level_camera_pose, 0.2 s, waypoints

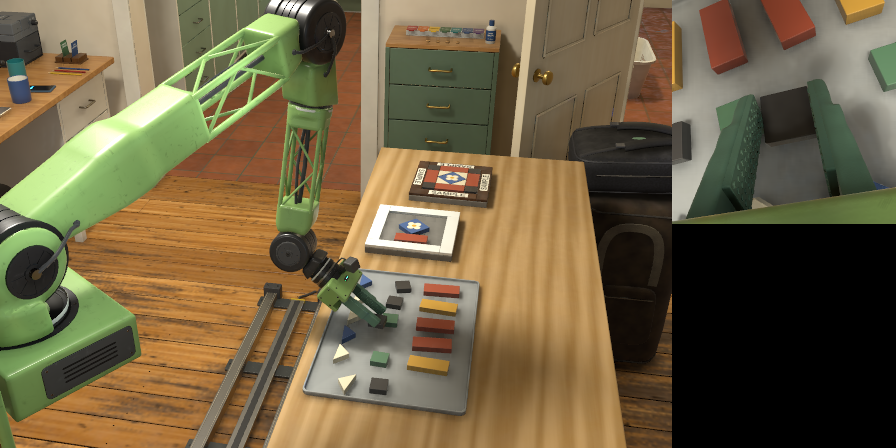R 85 1020 1402, 77 58 -27, -33 0 -94, 33. Base. Camera 1886, -1 49 87, 100 1 0
R521755600577558473467500406033 B500500500

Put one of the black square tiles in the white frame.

R523750613577558473468500405028
